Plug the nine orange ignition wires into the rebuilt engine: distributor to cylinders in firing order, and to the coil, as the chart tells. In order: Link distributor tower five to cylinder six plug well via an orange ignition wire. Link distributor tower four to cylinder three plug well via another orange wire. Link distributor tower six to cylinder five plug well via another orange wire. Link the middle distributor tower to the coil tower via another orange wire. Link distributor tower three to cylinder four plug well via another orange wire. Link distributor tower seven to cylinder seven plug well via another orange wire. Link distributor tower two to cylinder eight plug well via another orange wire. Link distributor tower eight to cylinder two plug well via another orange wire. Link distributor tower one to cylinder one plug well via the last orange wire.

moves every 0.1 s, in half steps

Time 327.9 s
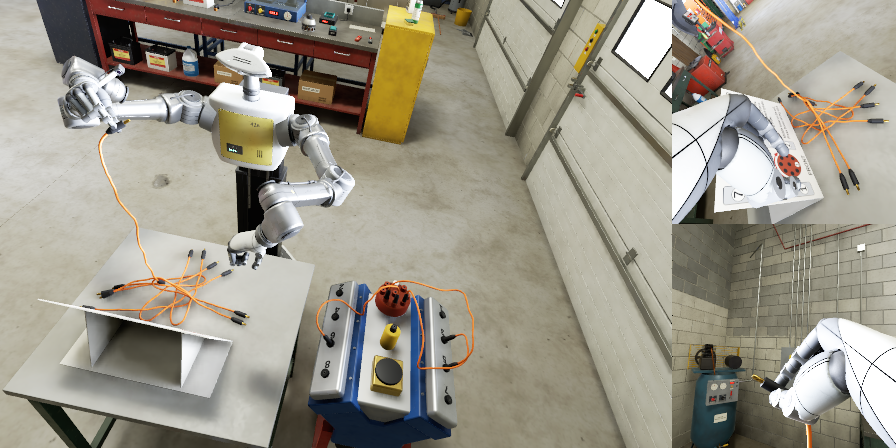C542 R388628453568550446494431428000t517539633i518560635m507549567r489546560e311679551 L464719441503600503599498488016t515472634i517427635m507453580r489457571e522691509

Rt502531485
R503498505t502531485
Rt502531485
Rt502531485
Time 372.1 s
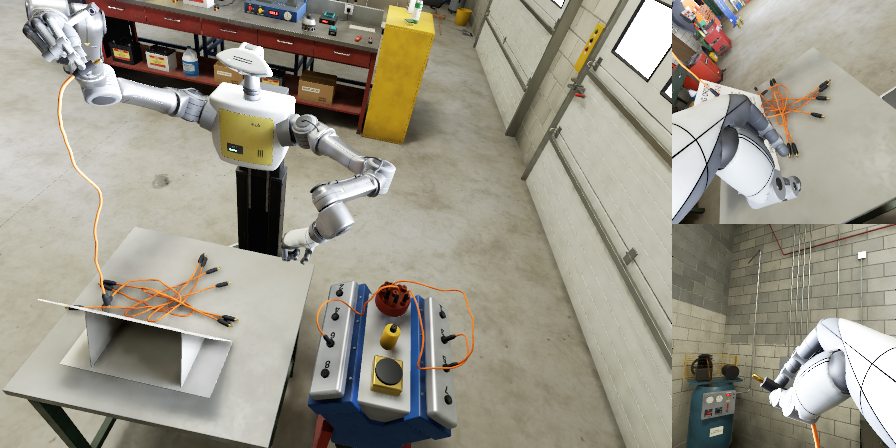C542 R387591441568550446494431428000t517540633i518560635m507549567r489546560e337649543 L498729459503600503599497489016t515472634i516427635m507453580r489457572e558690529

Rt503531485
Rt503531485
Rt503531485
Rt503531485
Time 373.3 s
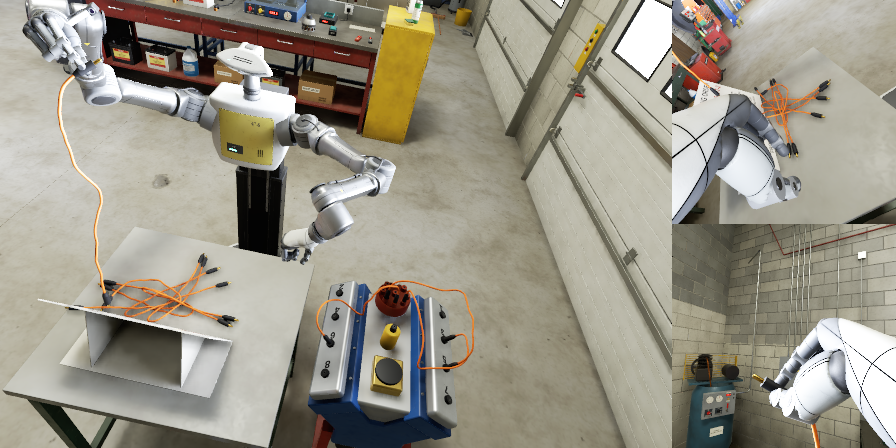C542 R387591441568550446494431428000t517540633i518560635m507549567r489546560e337649543 L497729459503600503599497489016t515472634i516427635m507453580r489457572e558689529

Rt503531485
Rt503531485
Rt503531485
Rt503531485
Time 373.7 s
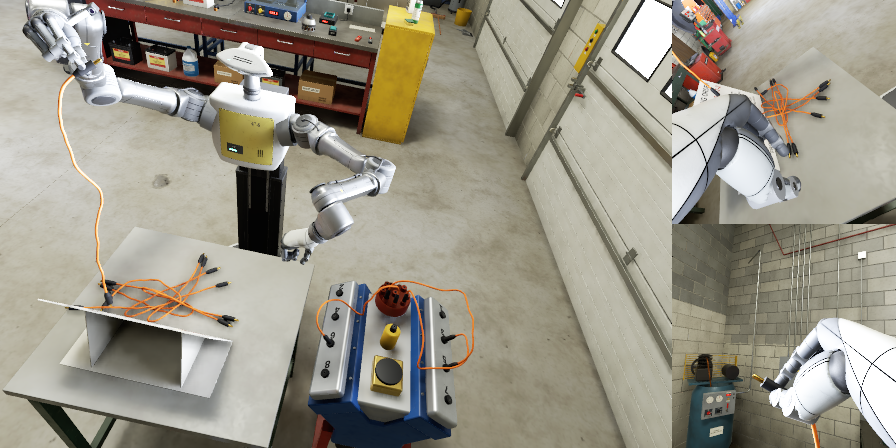C542 R387591441568550446494431428000t517540633i518560635m507549567r489546560e337649543 L497729459503600503599497489016t515472634i516427635m507453580r489457572e558689529

Rt503531485
Rt503531485
Rt503531485
Rt503531485
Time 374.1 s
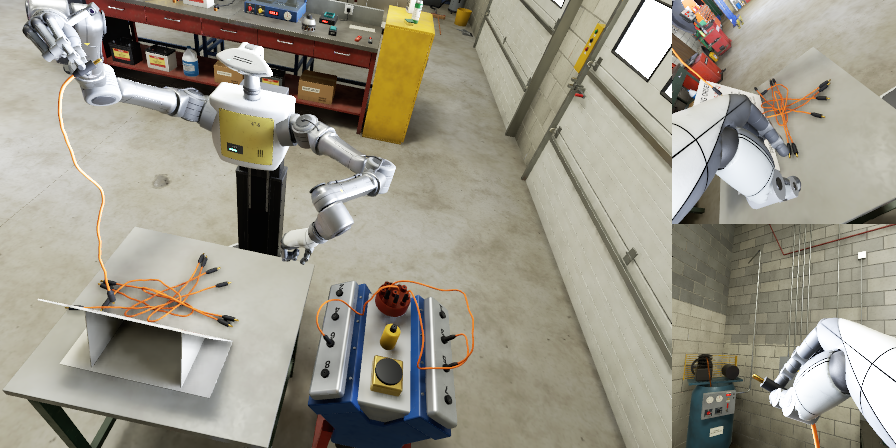C542 R387591441568550446494431428000t517540633i518560635m507549567r489546560e337649543 L497729459503600503599497489016t515472634i516427635m507453580r489457572e558689529

Rt503531485
Rt503531485
Rt503531485
Rt503531485
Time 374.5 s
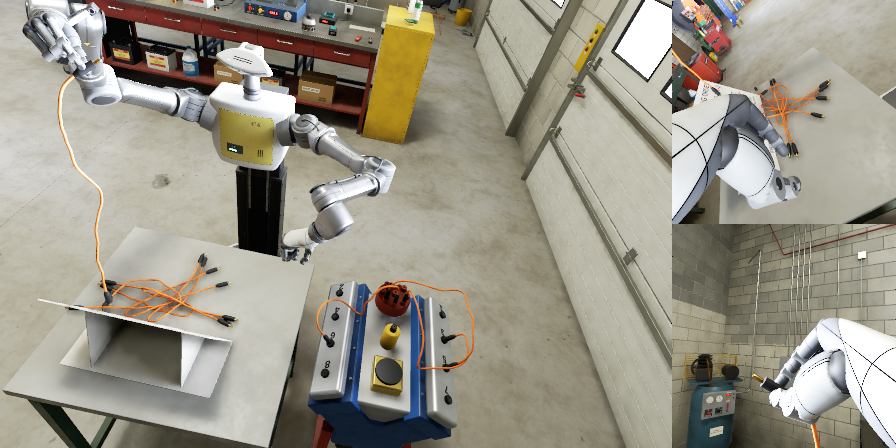C542 R387591441568550446494431428000t517540633i518560635m507549567r489546560e337649543 L497729459503600503599497489016t515472634i516427635m507453580r489457572e558689529

Rt503531485
Rt503531485
Rt503531485
Rt503531485
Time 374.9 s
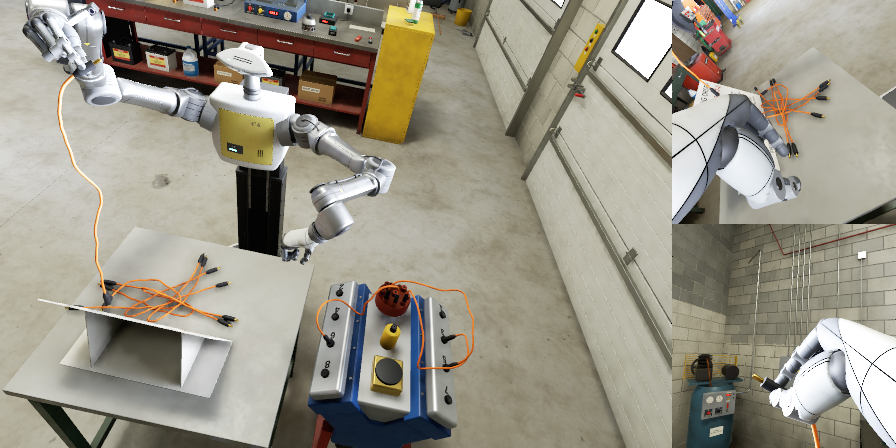C542 R387591441568550446494431428000t517540633i518560635m507549567r489546560e337649543 L497729459503600503599497489016t515472634i516427635m507453580r489457572e558689529

Rt503531485
Rt503531485
Rt503531485
Rt503531485
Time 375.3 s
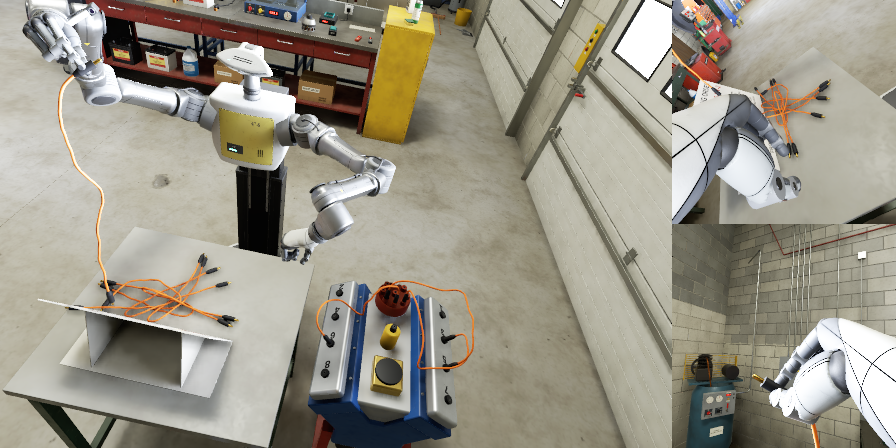C542 R387591441568550446494431428000t517540633i518560635m507549567r489546560e337649543 L497729459503600503599497489016t515472634i516427635m507453580r489457572e558689529

Rt503531485
Rt503531485
Rt503531485
Rt503531485
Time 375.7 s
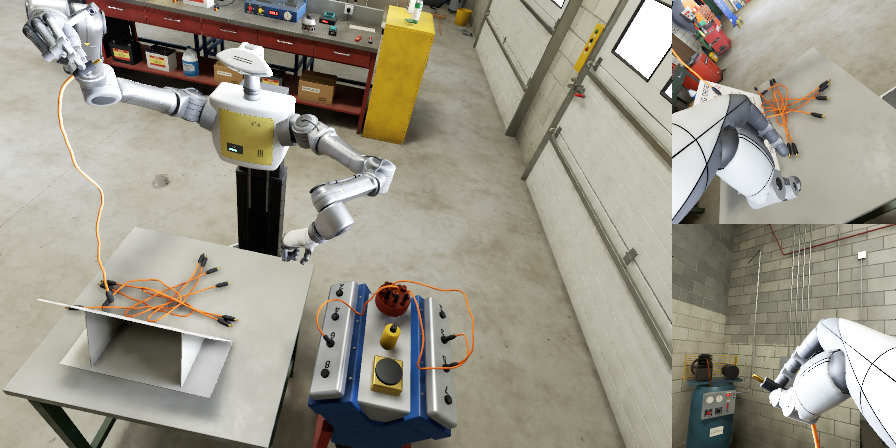C542 R387591441568550446494431428000t517540633i518560635m507549567r489546560e337649543 L497729459503600503599497489016t515472634i516427635m507453580r489457572e558689529

Rt503531485
Rt503531485
Rt503531485
Rt503531485
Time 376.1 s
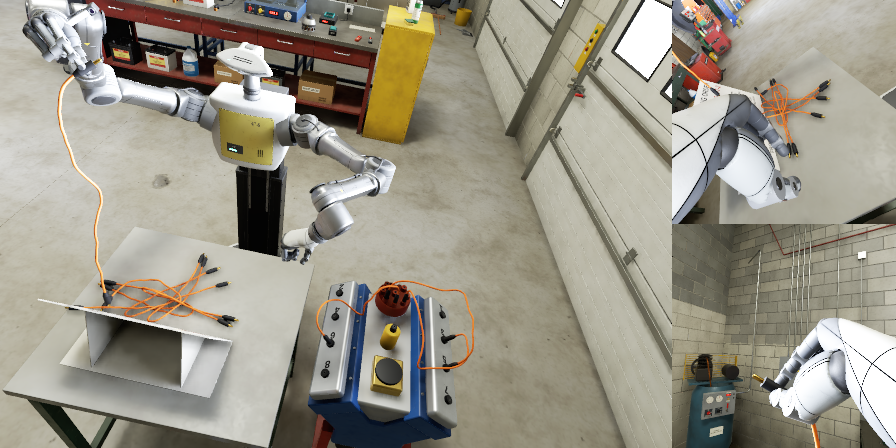C542 R387591441568550446494431428000t517540633i518560635m507549567r489546560e337649543 L497729459503600503599497489016t515472634i516427635m507453580r489457572e558689529

Rt503531485
Rt503531485
Rt503531485
Rt503531485
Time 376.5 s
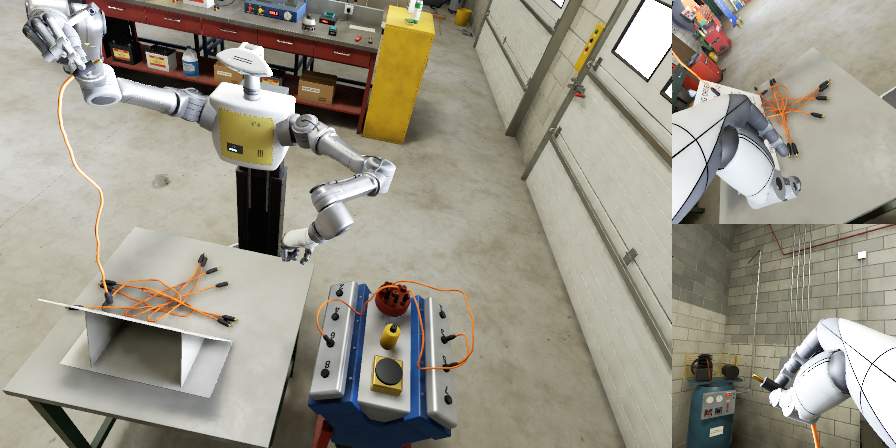C542 R387591441568550446494431428000t517540633i518560635m507549567r489546560e337649543 L497729459503600503599497489016t515472634i516427635m507453580r489457572e558689529

Rt503531485
Rt503531485
Rt503531485
Rt503531485
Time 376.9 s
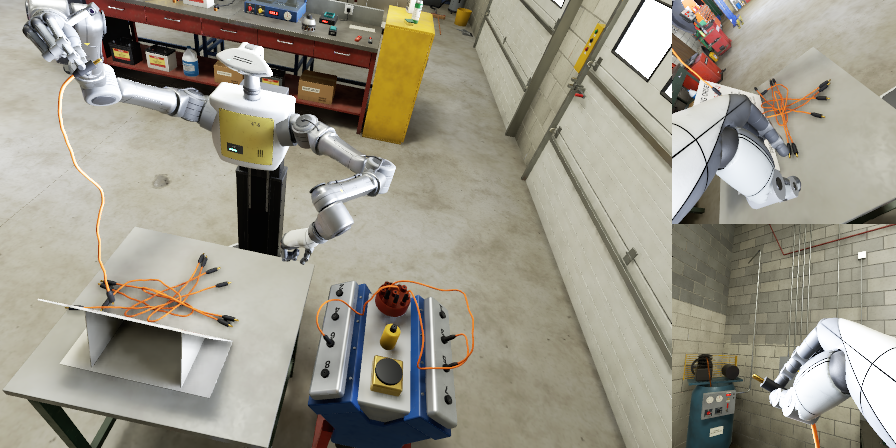C542 R387591441568550446494431428000t517540633i518560635m507549567r489546560e337649543 L497729459503600503599497489016t515472634i516427635m507453580r489457572e558689529

Rt503531485
Rt503531485
Rt503531485
Rt503531485
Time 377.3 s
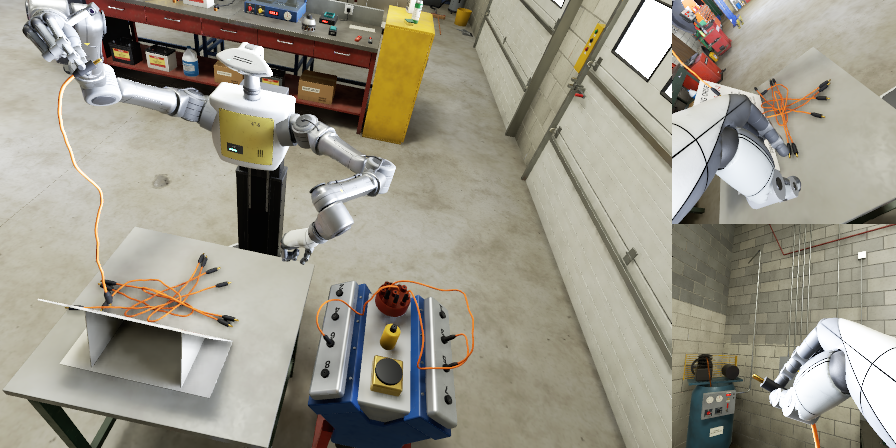C542 R387591441568550446494431428000t517540633i518560635m507549567r489546560e337649543 L497729459503600503599497489016t515472634i516427635m507453580r489457572e558689529

Rt503531485
Rt503531485
Rt503531485
Rt503531485
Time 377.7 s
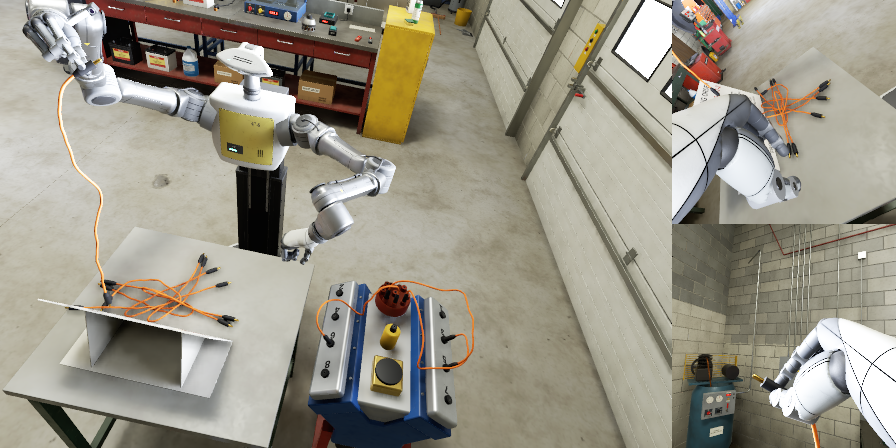C542 R387591441568550446494431428000t517540633i518560635m507549567r489546560e337649543 L497729459503600503599497489016t515472634i516427635m507453580r489457572e558689529

Rt503531485
Rt503531485
Rt503531485
Rt503531485
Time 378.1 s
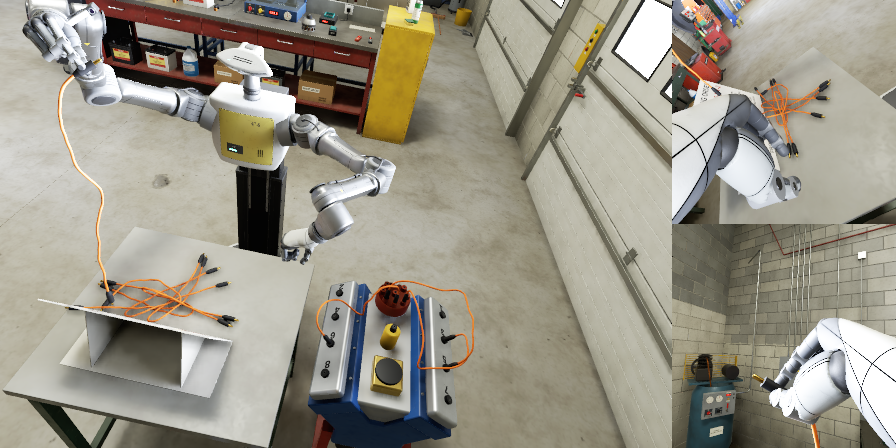C542 R387591441568550446494431428000t517540633i518560635m507549567r489546560e337649543 L497729459503600503599497489016t515472634i516427635m507453580r489457572e558689529

Rt503531485
Rt503531485
Rt503531485
Rt503531485
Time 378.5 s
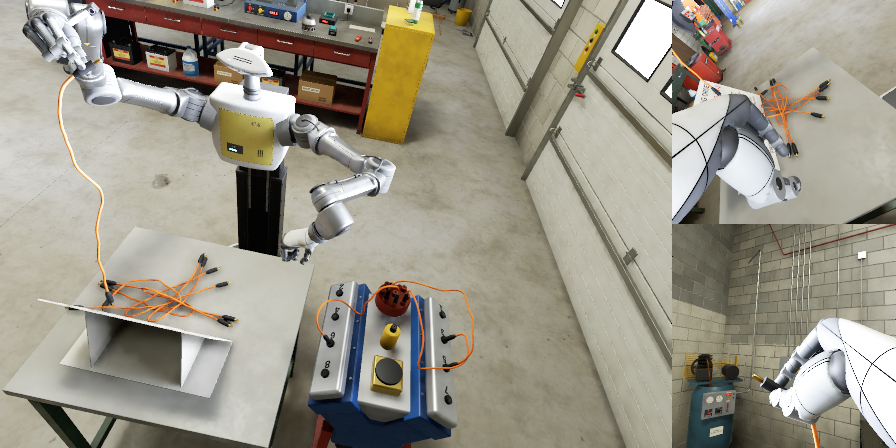C542 R387591441568550446494431428000t517540633i518560635m507549567r489546560e337649543 L497729459503600503599497489016t515472634i516427635m507453580r489457572e558689529

Rt503531485
Rt503531485
Rt503531485
Rt503531485
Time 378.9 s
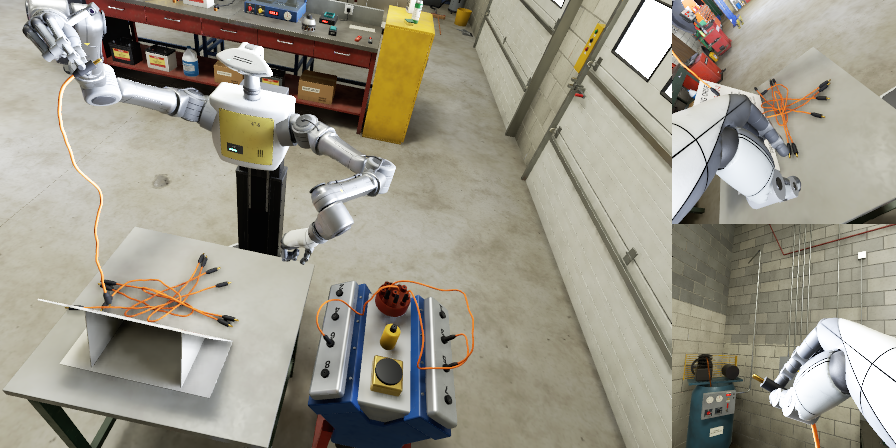C542 R387591441568550446494431428000t517540633i518560635m507549567r489546560e337649543 L497729459503600503599497489016t515472634i516427635m507453580r489457572e558689529

Rt503531485
Rt503531485
Rt503531485
Rt503531485
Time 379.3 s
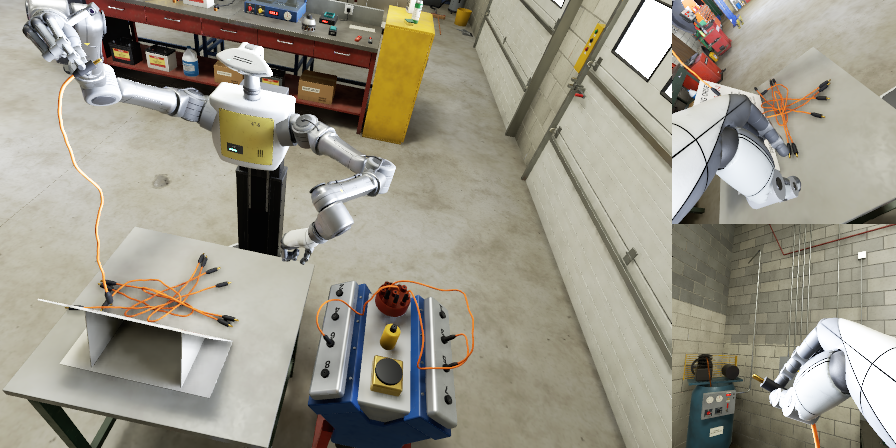C542 R387591441568550446494431428000t517540633i518560635m507549567r489546560e337649543 L497729459503600503599497489016t515472634i516427635m507453580r489457572e558689529

Rt503531485
Rt504531485
Rt504531485
Rt504531485
Rt504531485
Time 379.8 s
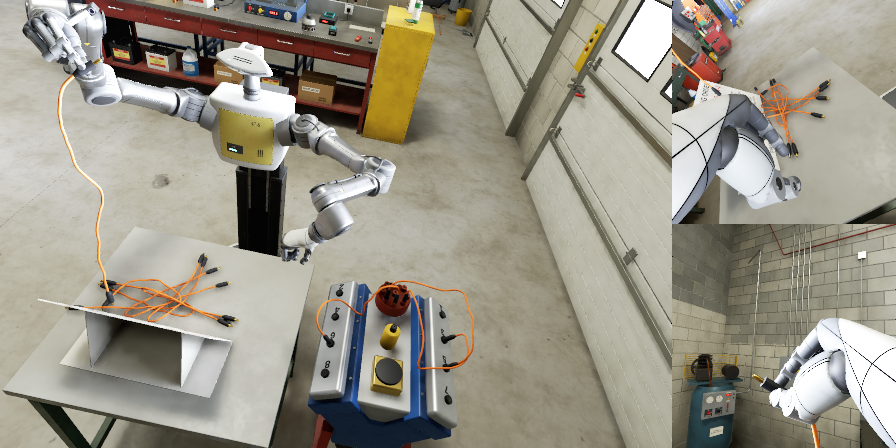C542 R387591441568550446494431428000t517540633i518560635m507549567r489546560e337649543 L497729459503600503599497489016t515472634i516427635m507453580r489457572e558689529

Rt504531485
Rt504531485
Rt504531485
Rt504531485
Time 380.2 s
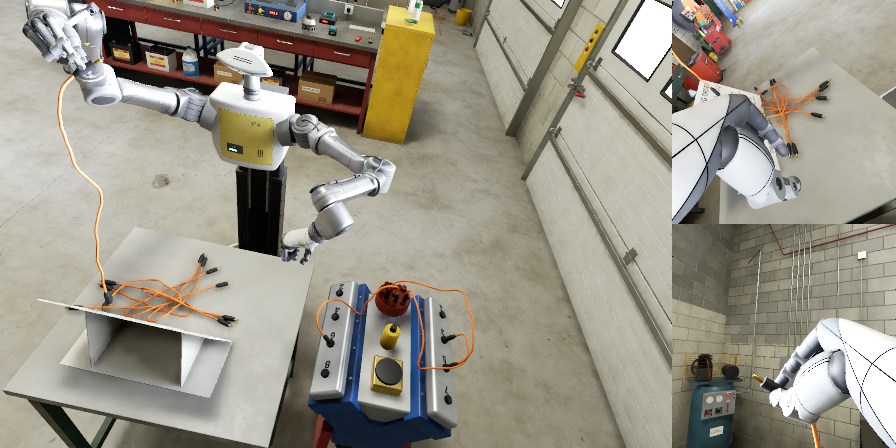C542 R387591441568550446494431428000t517540633i518560635m507549567r489546560e337649543 L497729459503600503599497489016t515472634i516427635m507453580r489457572e558689529

Rt504531485
Rt504531485
Rt504531485
Rt504531485
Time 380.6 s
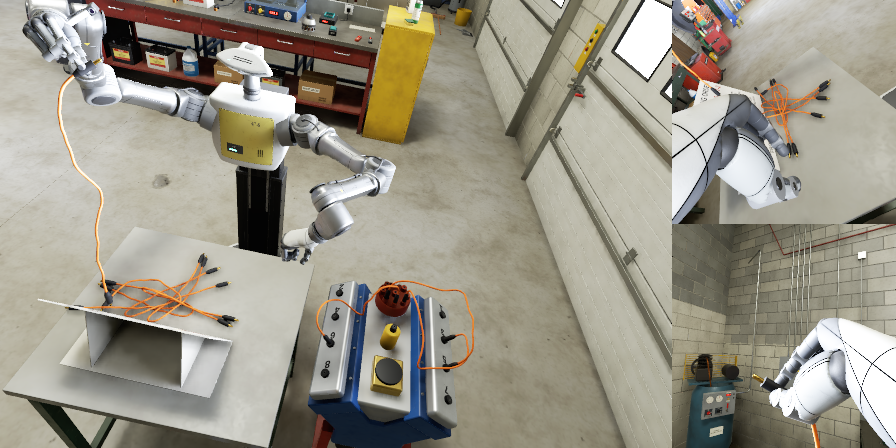C542 R387591441568550446494431428000t517540633i518560635m507549567r489546560e337649543 L497729459503600503599497489016t515472634i516427635m507453580r489457572e558689529

Rt504531485
Rt504531485
Rt504531485
Rt504531485
Rt504531485
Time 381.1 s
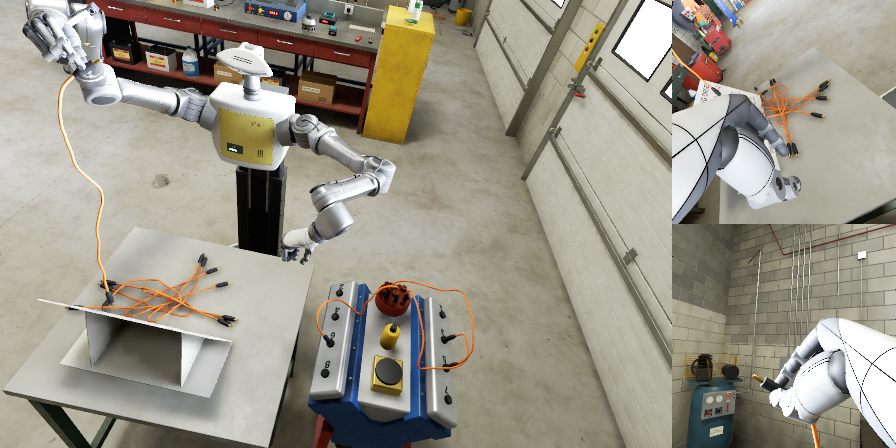C542 R387591441568550446494431428000t517540633i518560635m507549567r489546560e337649543 L497729459503600503599497489016t515472634i516427635m507453580r489457572e558689529

Rt504531485
Rt504531485
Rt504531485
Rt504531485
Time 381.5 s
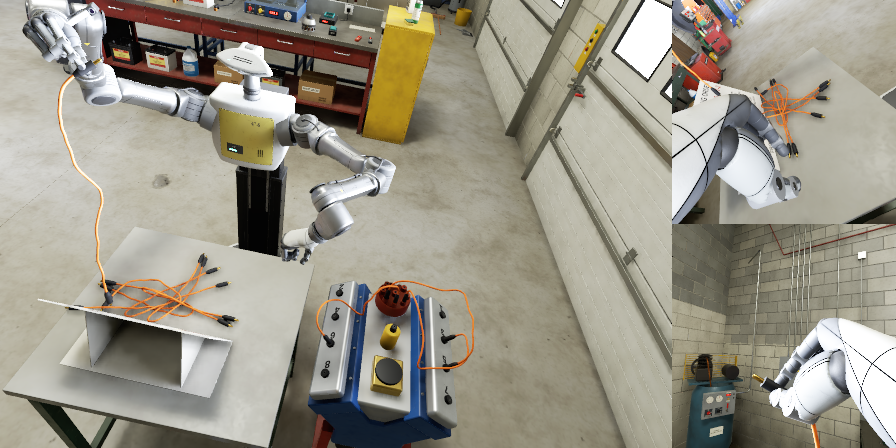C542 R387591441568550446494431428000t517540633i518560635m507549567r489546560e337649543 L497729459503600503599497489016t515472634i516427635m507453580r489457572e558689529

Rt504531485
Rt504531485
Rt504531485
Rt504531485
Rt504531485
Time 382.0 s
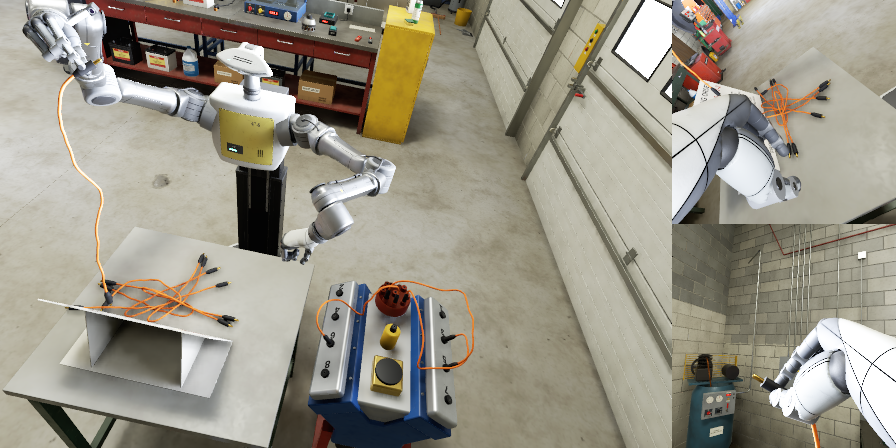C542 R387591441568550446494431428000t517540633i518560635m507549567r489546560e337649543 L497729459503600503599497489016t515472634i516427635m507453580r489457572e558689529

Rt504531485
Rt504531485
Rt504531485
Rt504531485
Rt504531485
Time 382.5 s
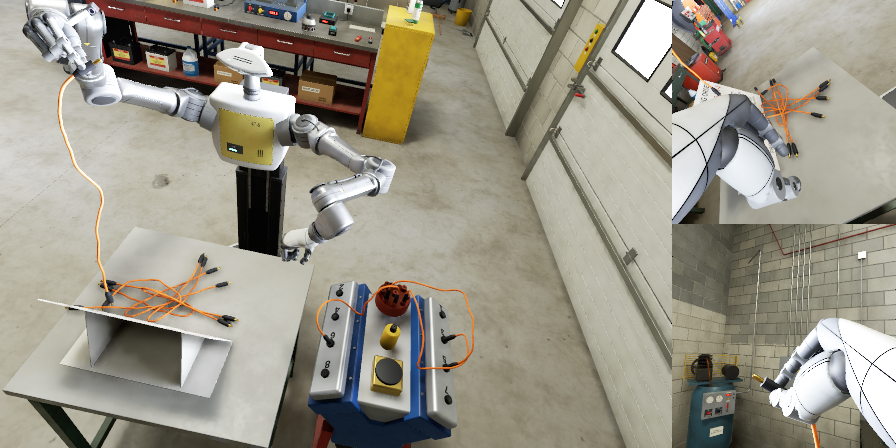C542 R387591441568550446494431428000t517540633i518560635m507549567r489546560e337649543 L497729459503600503599497489016t515472634i516427635m507453580r489457572e558689529

Rt504531485
Rt504531485
Rt504531485
Rt504531485
Rt504531485
Rt504531485
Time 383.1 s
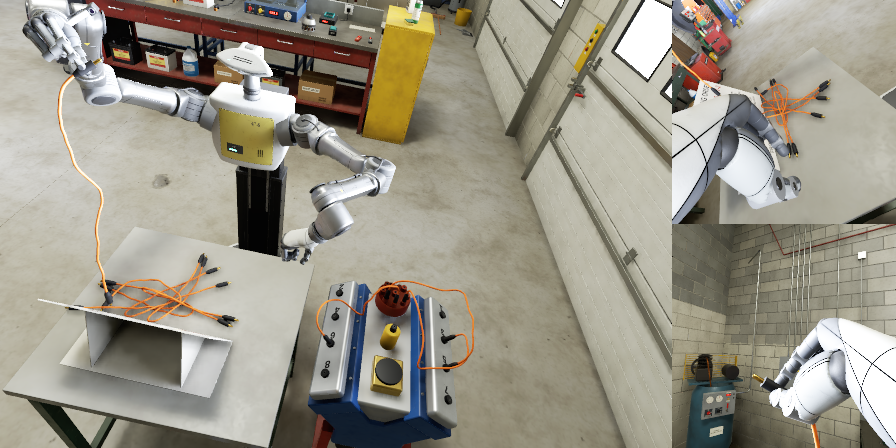C542 R387591441568550446494431428000t517540633i518560635m507549567r489546560e337649543 L497729459503600503599497489016t515472634i516427635m507453580r489457572e558689529

Rt504531485
Rt504531485
Rt504531485
Rt504531485
Rt504531485
Rt504531485
Rt504531485
Rt504531485
